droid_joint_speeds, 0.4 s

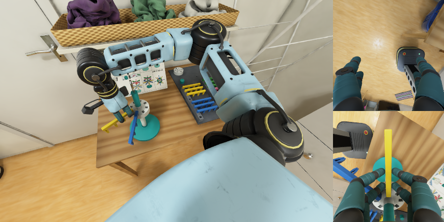R joints 104 30 -96 108 -80 88 -107, 416 -60 196, 2 -2 -100, 100 9 2, 12, tips 19 -15 130, 19 14 131, -19 14 131, -19 -14 131. L joints 22 103 -11 123 -74 94 -60, 354 379 236, 0 0 -100, 0 -100 0, 112, tips 19 66 131, 19 -66 131, -19 -66 131, -19 66 131. Torso joints 632. Base. Head -38 54. Camera 111 -43 572, 46 -36 -81, -62 -79 0

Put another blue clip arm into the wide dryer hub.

[0.11, -0.01, 0.10, -0.11, 0.14, 0.14, 0.04, 0.75, 0.000, -0.013, 0.002, 0.000, 0.013, 0.000, 0.000, 0.012, 0.000, 0.000, -0.015, 0.000, 0.00, 0.00, 0.00, 0.00, 0.00, 0.00, 0.00, 0.00, 0.000, 0.000, 0.000, 0.000, 0.000, 0.000, 0.000, 0.000, 0.000, 0.000, 0.000, 0.000, 0.000, 0.000, 0.000, 0.000, 0.00, 0.00]
